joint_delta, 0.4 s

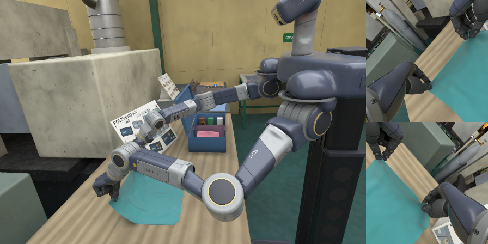R joints 4 76 -83 49 53 -52 35, 685 27 106, 4 1 -100, 95 31 4, 0, tips 17 41 124, 21 56 126, 4 49 126, -12 47 122, -27 49 109. L joints 35 66 -66 60 57 -57 0, 683 221 106, 3 -1 -100, -95 31 -3, 0, tips 14 -40 126, 17 -52 126, 6 -45 63, -10 -43 56, -22 -42 51. Torso joints 597. Base. Camera 299 776 603, 18 -92 -35, -98 -16 -8

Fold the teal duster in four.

R541513488591496467538501t500518492i499489496m500494497r500500500l500500500 L545488496593477464545500t503477492i503520491m500500500r500500500l500500500 B500500500
